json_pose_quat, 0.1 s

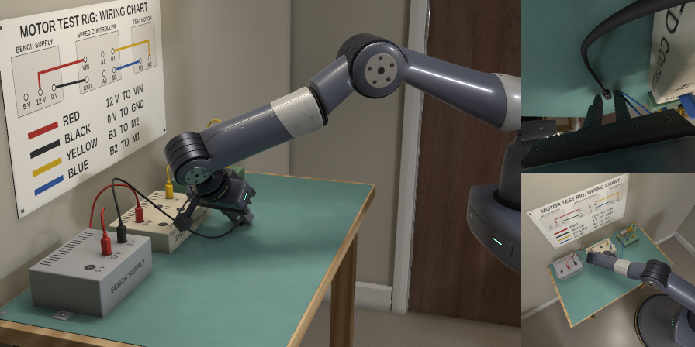R 622 -56 19, -42 -57 -71, 82 -58 -1, 22. Base. Camera 730 1176 524, -11 -94 -32, -99 12 -1
{"arm": {"position": [0.622, -0.056, 0.019], "rotation": [0.170, 0.819, 0.426, -0.344], "gripper": 0.022}, "base": [0.000, 0.000, 0.000]}

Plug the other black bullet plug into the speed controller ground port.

{"arm": {"position": [0.622, -0.056, 0.015]}}
